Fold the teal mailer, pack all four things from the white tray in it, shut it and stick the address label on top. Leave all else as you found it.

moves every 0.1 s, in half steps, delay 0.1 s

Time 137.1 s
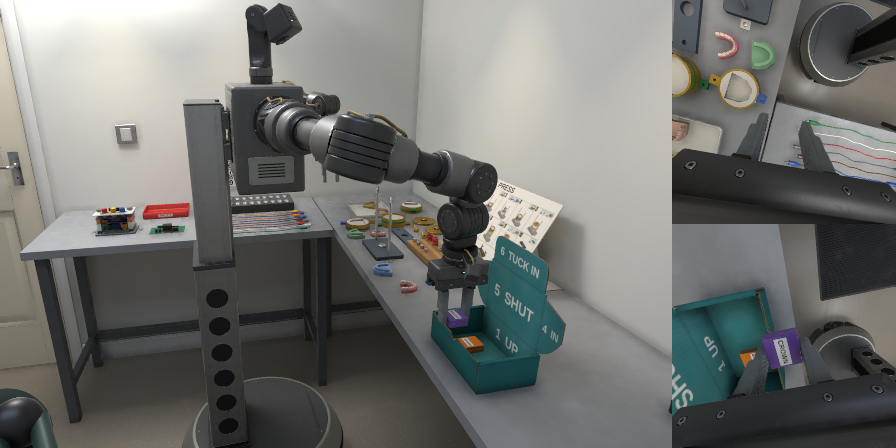C519 R559624459500600500404500474040e508532435 L493608694505599483404500474040e443527741

hold
hold
R529518506e529502515 Le502500501
R561534513501500498500e561502534
R579544521e580504542
R580542519
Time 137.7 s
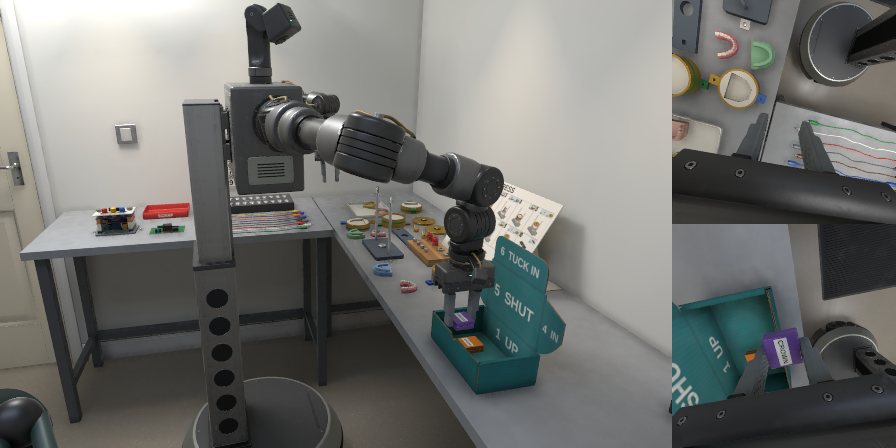C519 R564628460500600500404500473040e514532439 L492607694505599484404500474040e443527741

R566546517
R549550512
R527560506
R512568501
R502574501
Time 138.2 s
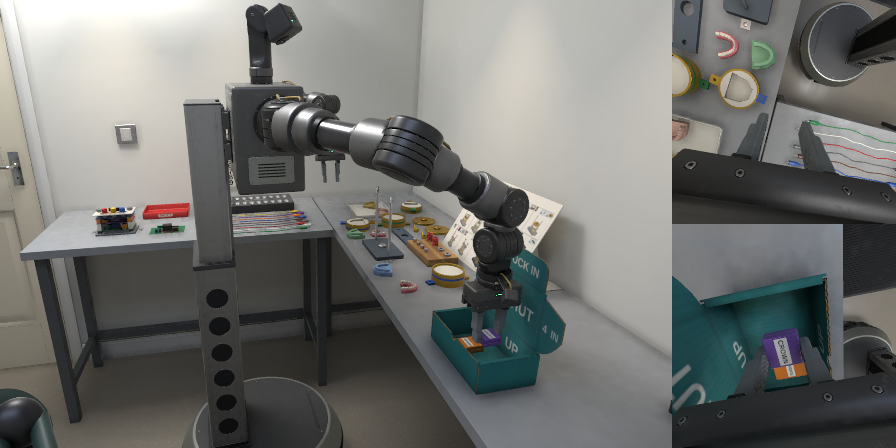C519 R579640463500600500404500473040e530536450 L493608694505599483404500474040e443527741

R500572500
R498554499
R500534500
R500514500
R500504500500500500510
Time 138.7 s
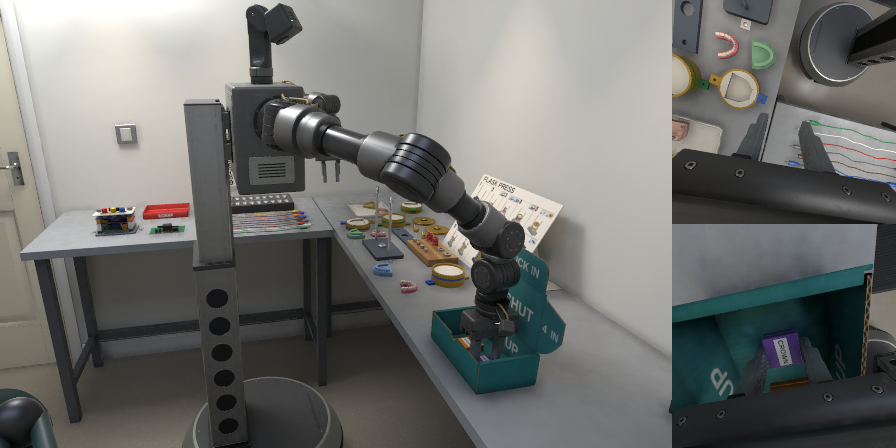C519 R579656463500600500404500474040e534545454 L493608694505599483404500474040e443527741

R500500500500500500509
hold
hold
hold
hold
R498454499
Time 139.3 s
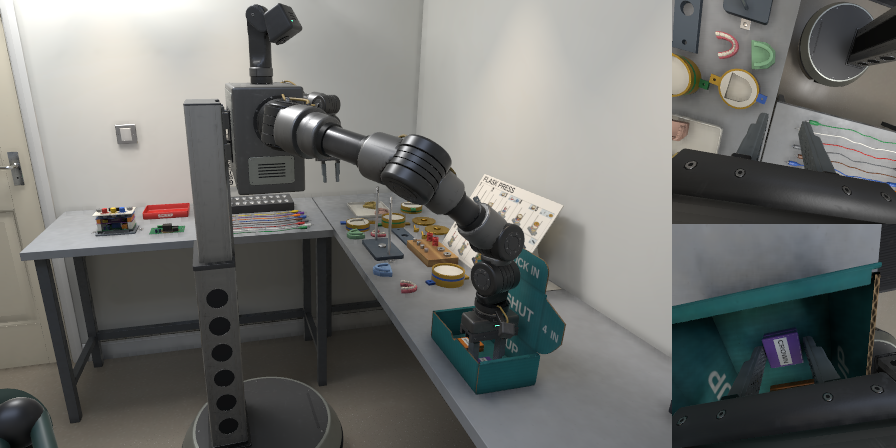C519 R579656463500600500404500474049e534545454 L493608694505599483404500474040e443527741

R498410499e479446473
R492382498
R481386501500502500522
R465416521500506500500
R452450542499510502500
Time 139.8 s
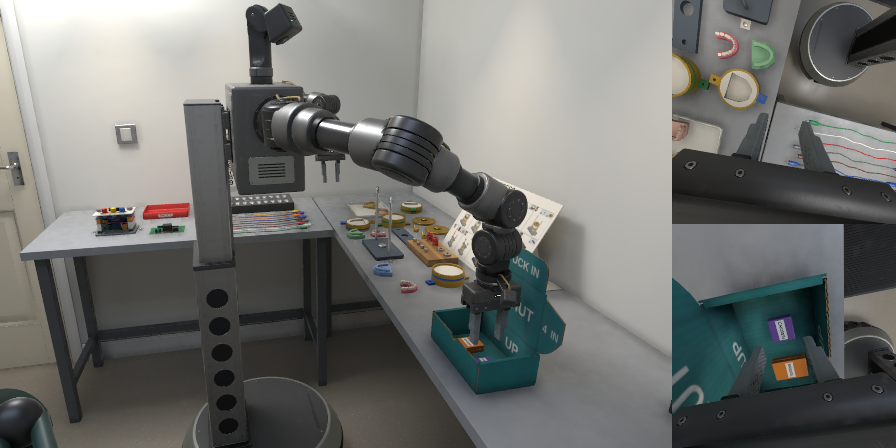C519 R577634464501600500403501475049e525533446 L493608694505599483404500474040e443527741

R446468557499512502500
R449470562501514502500
R456464573502516501500
R466458580502520501500
R473454586500520500500e525478520
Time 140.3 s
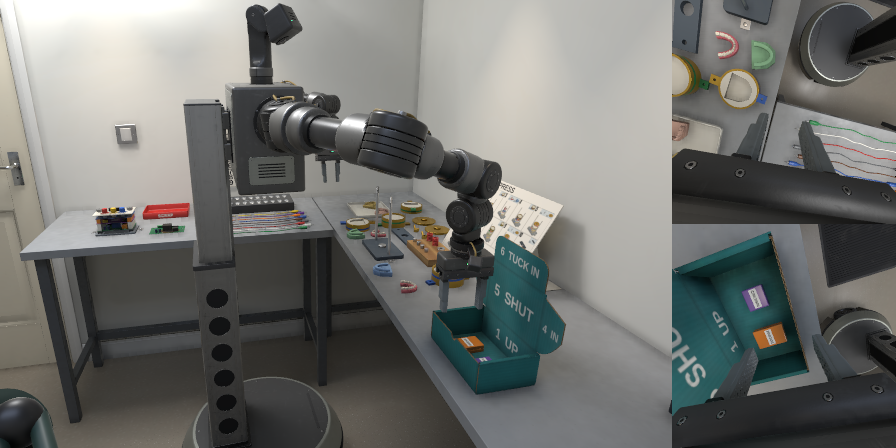C519 R566626477501600500401501485071e522532443 L493608694505599483404500474040e443527741

R477454587499520502500e536474527
R477454587499520502500e541472533
R481454588501522502500e545470540
R501454584501520502500e551456548
R525454580502520501500e555452562
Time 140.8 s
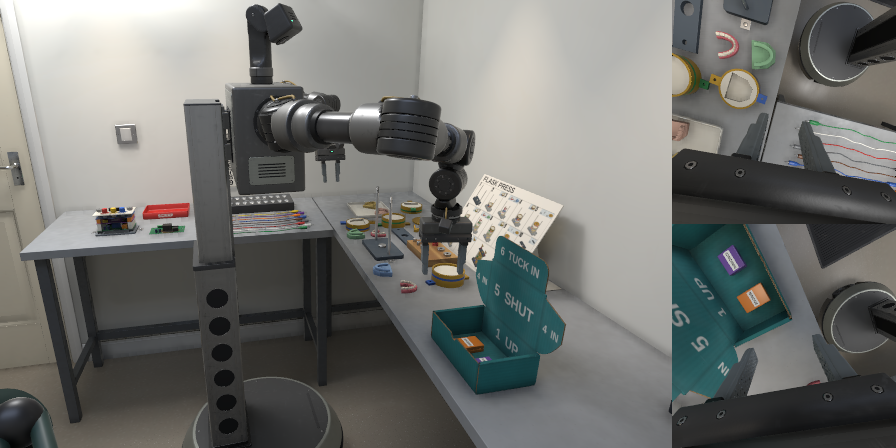C519 R560613501501600500400501505071e533523453 L493608694505599483404500474040e443527741

R541452581500520500500e557444571
R544454579500522500500e552446578
R542452579500522500500e545450574
R542454577502520501500e540462572
R550460564502516501500
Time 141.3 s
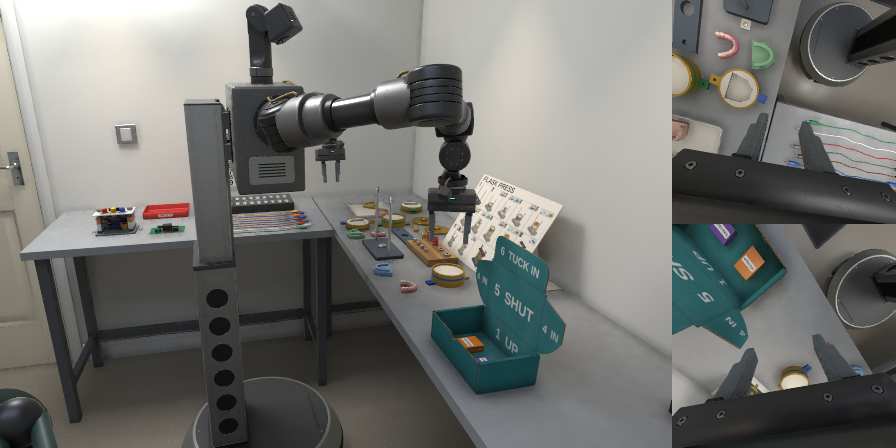C519 R568602519501600500402501521071e544513468 L493608694505599483404500474040e443527741

R562466553502514501500
R566472546500514500500e525468565
R562474543500512500500e522464569
R540480528500508500500
hold
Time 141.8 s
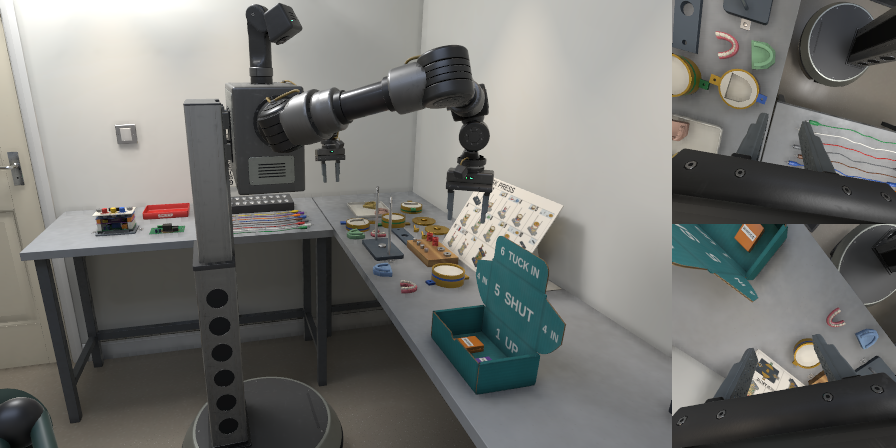C519 R584593534500600500406500535071e552504487 L493608694505599484404500474040e443527741

hold
R499502496501500498500
hold
hold
B500500502
